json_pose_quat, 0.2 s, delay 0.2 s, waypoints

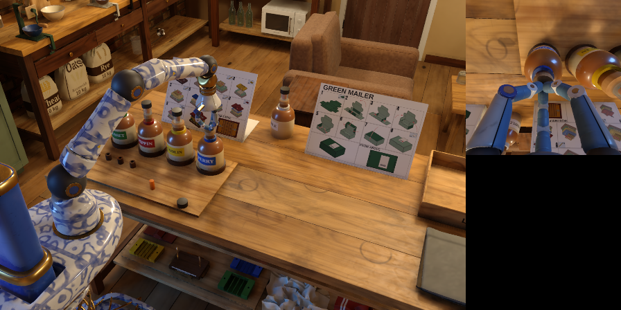R 602 -202 202, 0 -1 -100, 47 88 -1, 0, tips 0 -9 144, 6 3 143, -6 3 143. Base. Camera -624 -884 1118, 72 34 -60, 43 -90 0
{"arm": {"position": [0.602, -0.202, 0.202], "rotation": [0.000, 0.245, 0.970, -0.003], "gripper": 0.000, "thumb": [0.000, -0.009, 0.144], "index": [0.006, 0.003, 0.143], "middle": [-0.006, 0.003, 0.143]}, "base": [0.000, 0.000, 0.000]}

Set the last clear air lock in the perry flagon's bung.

{"arm": {"position": [0.602, -0.202, 0.208], "rotation": [0.001, 0.245, 0.970, 0.003], "gripper": 0.013, "thumb": [0.000, -0.015, 0.147], "index": [0.012, 0.007, 0.147], "middle": [-0.013, 0.007, 0.147]}}
